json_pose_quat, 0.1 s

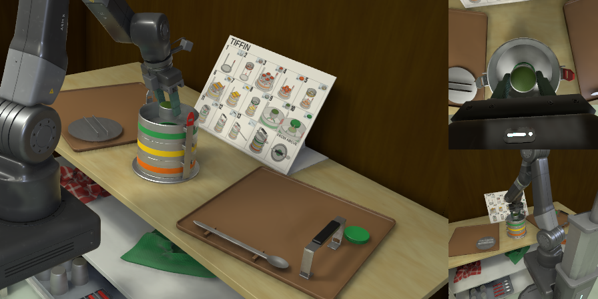R 496 58 939, 30 -1 -95, -2 -100 0, 51. Base. Camera -431 -1011 1552, 65 60 -46, 71 -69 10
{"arm": {"position": [0.496, 0.058, 0.939], "rotation": [0.003, 0.988, -0.011, 0.154], "gripper": 0.051}, "base": [0.000, 0.000, 0.000]}

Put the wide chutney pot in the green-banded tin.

{"arm": {"position": [0.497, 0.058, 0.911], "rotation": [0.002, 0.988, -0.011, 0.154], "gripper": 0.038}}
